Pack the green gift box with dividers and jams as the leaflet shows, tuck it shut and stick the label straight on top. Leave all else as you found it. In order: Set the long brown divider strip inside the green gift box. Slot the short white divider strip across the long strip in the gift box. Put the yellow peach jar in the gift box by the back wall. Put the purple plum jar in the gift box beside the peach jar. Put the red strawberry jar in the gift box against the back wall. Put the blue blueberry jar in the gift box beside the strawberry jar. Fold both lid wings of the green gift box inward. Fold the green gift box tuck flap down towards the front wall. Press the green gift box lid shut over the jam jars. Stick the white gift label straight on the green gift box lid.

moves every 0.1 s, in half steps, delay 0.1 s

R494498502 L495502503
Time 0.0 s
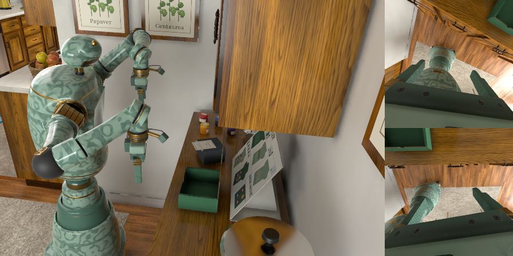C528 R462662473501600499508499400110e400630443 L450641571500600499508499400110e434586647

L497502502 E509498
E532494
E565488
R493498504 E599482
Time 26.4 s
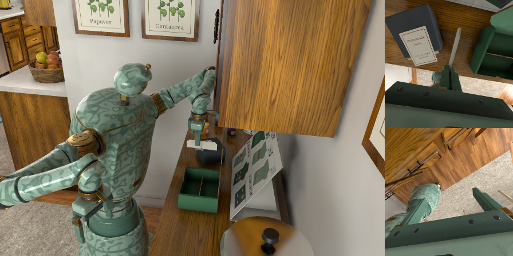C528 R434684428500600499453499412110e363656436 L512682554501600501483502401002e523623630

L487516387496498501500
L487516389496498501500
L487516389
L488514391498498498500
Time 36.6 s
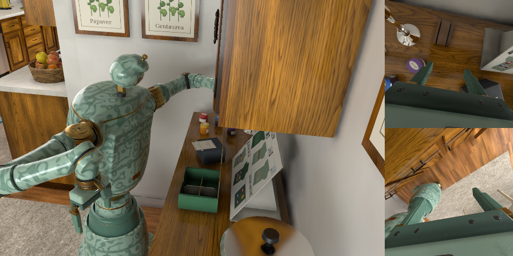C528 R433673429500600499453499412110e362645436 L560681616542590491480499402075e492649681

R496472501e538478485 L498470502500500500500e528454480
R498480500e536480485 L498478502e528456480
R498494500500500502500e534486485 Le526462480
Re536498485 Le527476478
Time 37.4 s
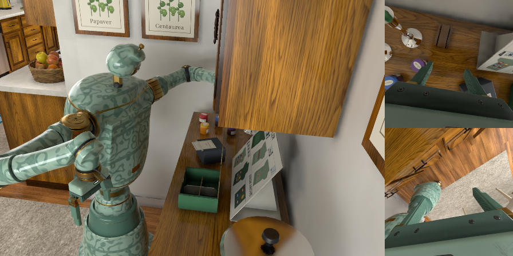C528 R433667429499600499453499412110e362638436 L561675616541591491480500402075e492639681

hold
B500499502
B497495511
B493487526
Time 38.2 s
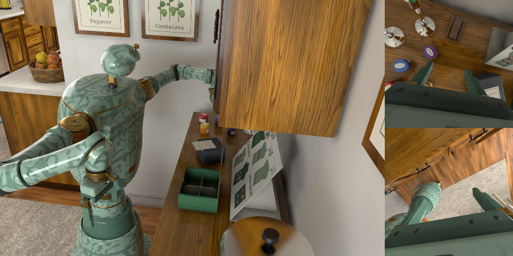C528 R443666427500600499464499407110e371638426 L547675628542591496492500400075e471639684

B486469561
B488474552
B491481538
B495489521
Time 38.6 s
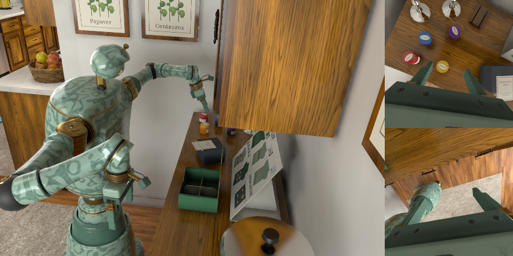C528 R456666426500600499481499402110e387638413 L523675642542591504510500400075e439639685

hold
hold
hold
hold
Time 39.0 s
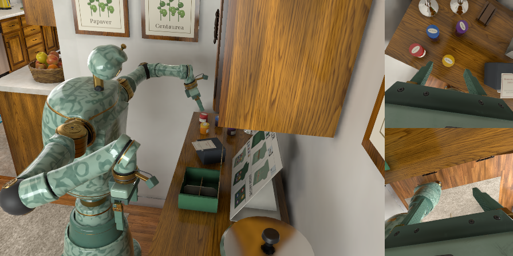C528 R460666427500600499485499401110e390638410 L518675645542591505513500401075e432639684

hold
hold
R496504501 L498506500
R496504501 L500524500
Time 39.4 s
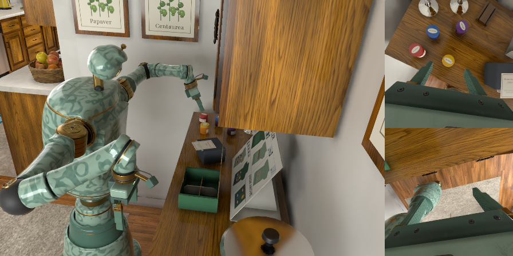C528 R460666427500600499485499401110e390638410 L518675645542591505513500401075e432639684

L504546499500500500496
L511570498
L515584499
L514584501
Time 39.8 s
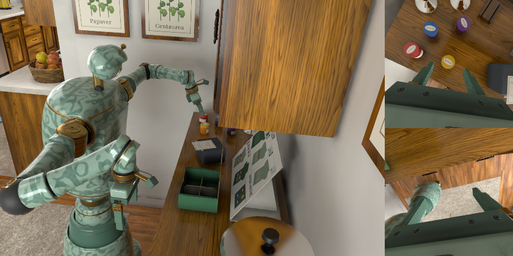C528 R459667427500600499485499401110e390638410 L520684644542591505513500401071e433640684

L514576501
L512564500500502498500
L508550502
L502528500
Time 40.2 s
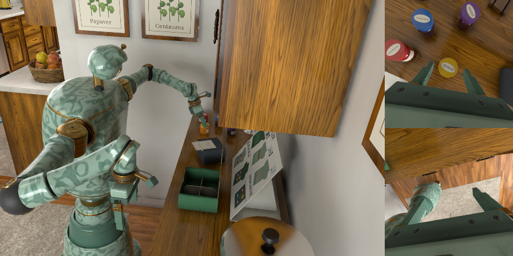C528 R460667427500600499485499401110e390638410 L524700644542591505513500401071e437641683

hold
L496500501
L496500501500500500464
hold
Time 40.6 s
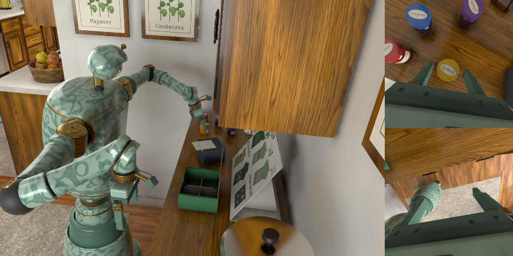C528 R460667427500600499485499401110e390638410 L525704644542591505513500401071e438642682

hold
hold
L496500501500500500490
L496500501500500500490
L496500501500500500490
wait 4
L498472500
L496442499
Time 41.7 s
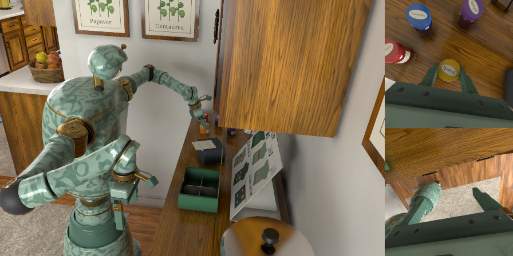C528 R460667427500600499485499401110e390638410 L525704644542591505513500401049e438642682

L496418489
L497408475
L499422447500502500500e564468476
L498444420500504500500e582462468
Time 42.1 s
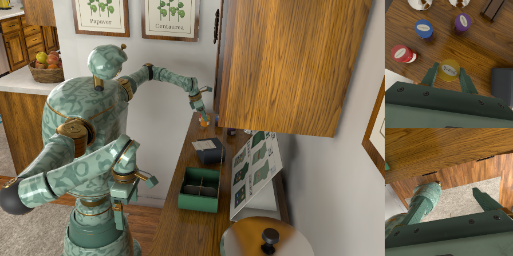C528 R459667427500600499485499401110e390638410 L525688642542591505513500401049e438639682

R496502499 L497466403500504500500e590462457
L496482397500506500500
L495488395500506500500
L495490393500506500500
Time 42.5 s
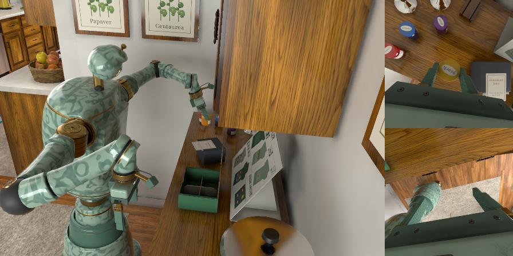C528 R460667427500600499485499401110e390638410 L525680623542591504510500400049e450633677

L495488393498506500500
L495488393498506500500
L495488395498506500500e579468414
L495488395500506500500
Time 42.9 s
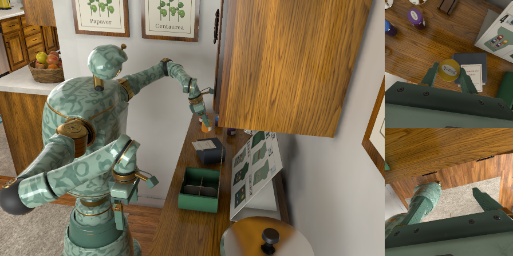C528 R460667427500600499485499401110e390638410 L525678600542591503506500400049e466626665

L497490393500506498500
L497494393498506498500
L495496395498506500500
L495498395498506500500
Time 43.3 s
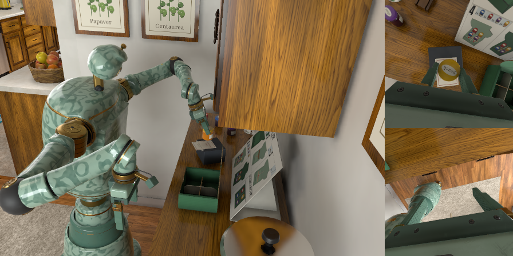C528 R460667427500600499485499401110e390638410 L525676577542591501501501400049e478618647

L495502393498506500500
L495506395498506500500
L497508395498506498500
L497510395498506498500
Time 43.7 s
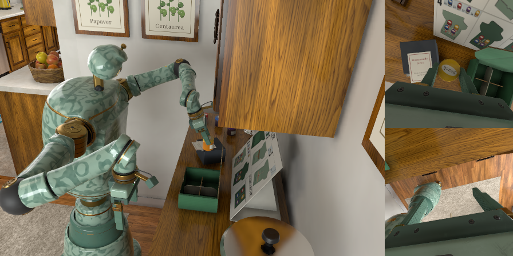C528 R460667427500600499485499401110e390638410 L525677554542591499498500400049e486615626

L495510395500506500500
L495508395498506500500
L497508395498506498500
L496510397498506498500
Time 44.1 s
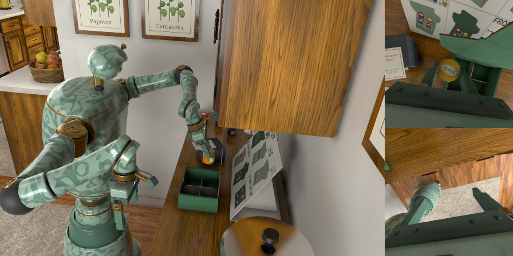C528 R460667427500600499485499401110e390638410 L524679531542591498494501400049e488617604

L496508397498508500500
L496508399498508500500
L496508411
L494506427498504498500
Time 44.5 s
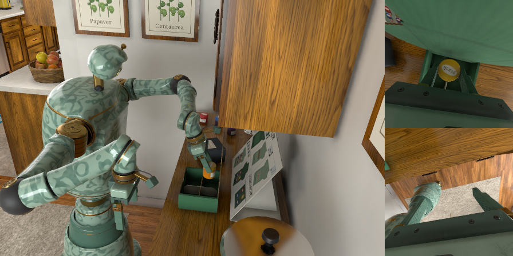C528 R460667427500600499485499401110e390638410 L524681508541591496489501401049e485622582

L496502460
hold
hold
hold
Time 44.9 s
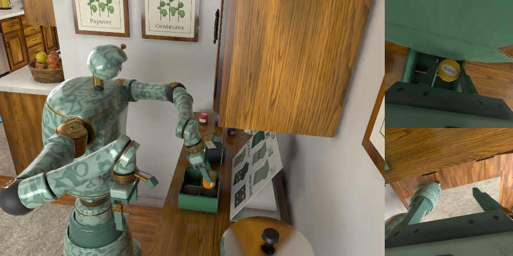C528 R460667427500600499485499401110e390638410 L524682498542591495487501401049e482625572

hold
hold
L497498504
hold
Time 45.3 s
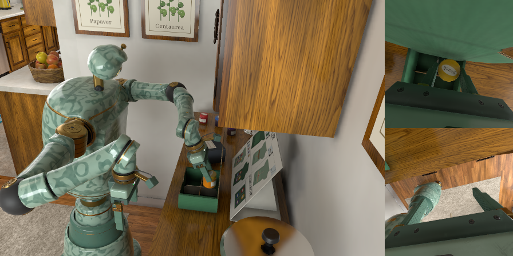C528 R460667427500600499485499401110e390638410 L524682498542591495487500401049e482625573

hold
hold
L496528501
L496558499
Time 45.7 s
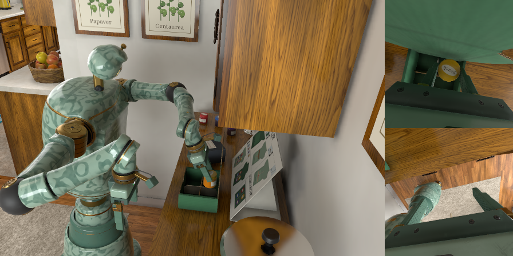C528 R460667427500600499485499401110e390638410 L524683498542591495488500401049e482625573

L496578497
L496580497498502500500
L494568501
L493546503
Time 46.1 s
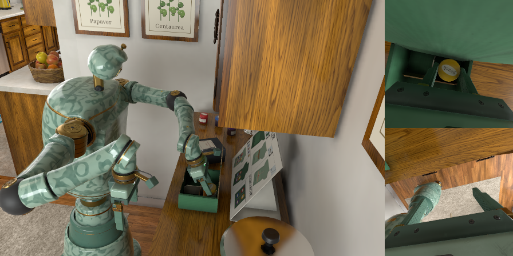C528 R460667427500600499485499401110e390638410 L525699497541591494487500401049e483634571

L493522503
L493508503500500498510
L493502503500500500507
hold
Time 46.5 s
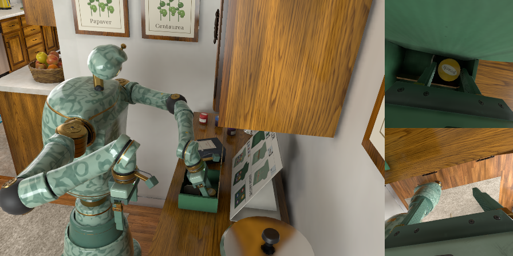C528 R460667427500600499485499401110e390638410 L525704497542591494487500401059e483638571

L495498503500500500500
hold
hold
L493500503
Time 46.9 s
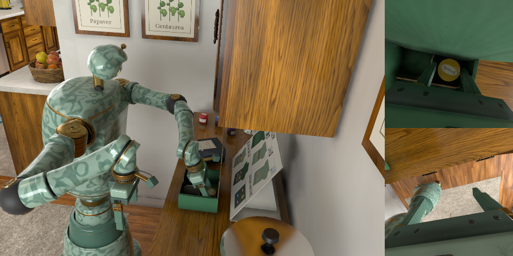C528 R460667427500600499485499401110e390638410 L525704497542591494487500401056e483638571

hold
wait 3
L495470503
L495440505
L496420518e501464506
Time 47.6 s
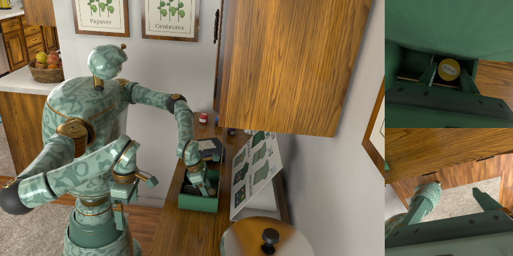C528 R460667427500600499485499401110e390638410 L525702497542591494487500401056e483637571

L499420535e507462524
L505446566500500502500
L509480596501500504500
L510498610501500504500
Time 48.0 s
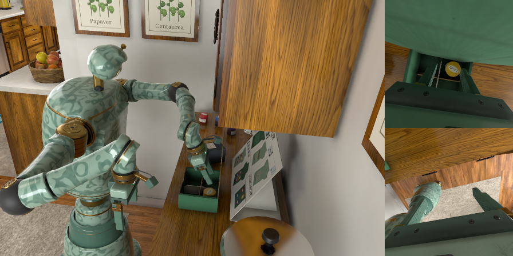C528 R459667427500600499485499401110e390638410 L525687504542591494487500401056e485626580

L510502610501498504500
L508504610501498506500
L509504608
L510504610501500504500
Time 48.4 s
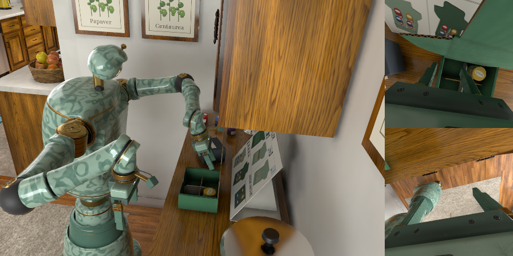C528 R460667427500600499485499401110e390638410 L529686527539592494487499401056e490624602

L510504610503500505500
L510504610503498505500
L510502610501498504500
L513502609501500504500
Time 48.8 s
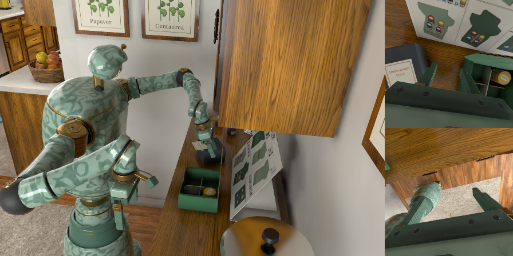C528 R460667427500600499485499401110e390638410 L532686550537593495487499401056e489625624

L515504609501500504503
L519504608503498505500
L521504606503498505506
L526502605501500504500
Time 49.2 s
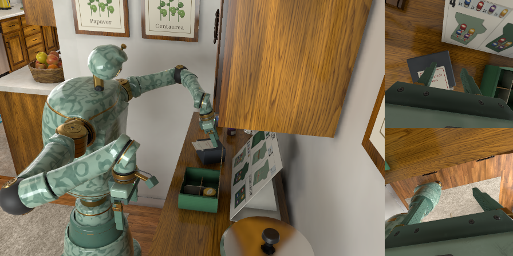C528 R460667427500600499485499401110e390638410 L536687573534594495487499401059e482628643

L526502605501500504503
L527502606501498504500
L530502604501498504500
L528502602
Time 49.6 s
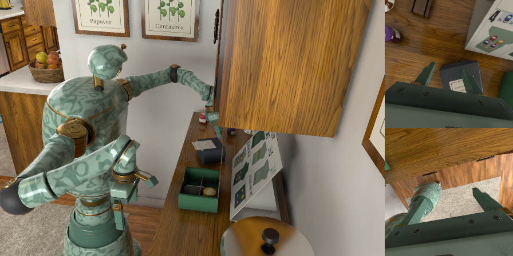C528 R460667427500600499485499401110e390638410 L542687596531595496487500401065e475632656

L528502602502500502505
L528500602501500504500
L530500602501500504503
L530500602
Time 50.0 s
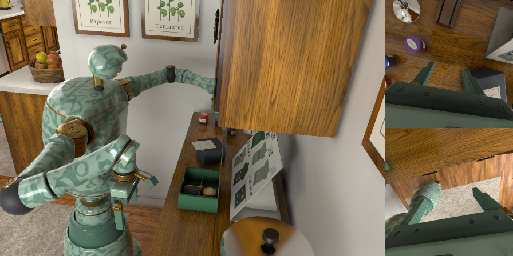C528 R460667427500600499485499401110e390638410 L549687618529596496487499401070e469635663

L526502601502498502500e525506477
L523500588
L518498571502500500500
L508500540
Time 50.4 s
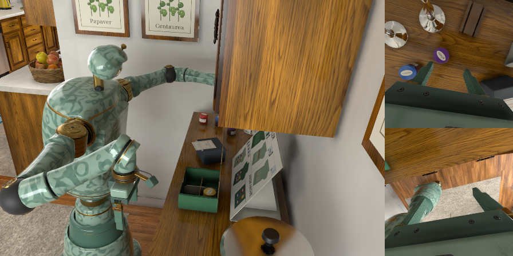C528 R460667427500600499485499401110e390638410 L556687639526596496488499401073e468635665

L500500512500500500503
hold
hold
hold
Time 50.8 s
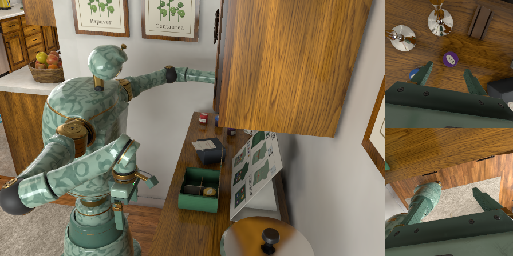C528 R460667427500600499485499401110e390638410 L558687644526597496487499401076e468636664

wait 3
L494500499
hold
L494500499
hold
hold
L500518498502500500497
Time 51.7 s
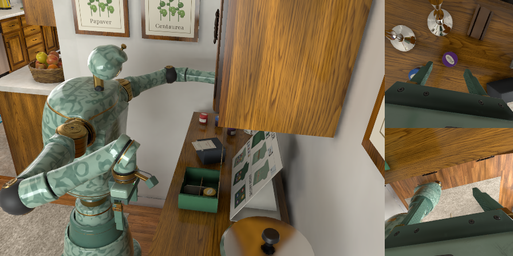C528 R460667427500600499485499401110e390638410 L558687644526597496487499401076e468636664

L507540495502498500494
L510556492
L509560494
L507556497
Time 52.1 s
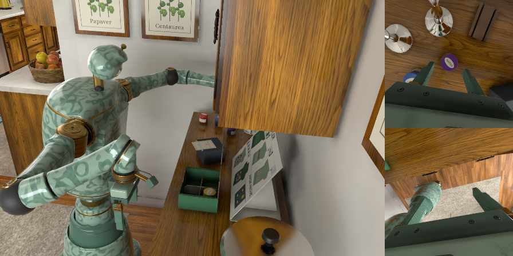C528 R460667427500600499485499401110e390638410 L560695643525597497488500401070e470639662

L502544498
L498524498
hold
hold
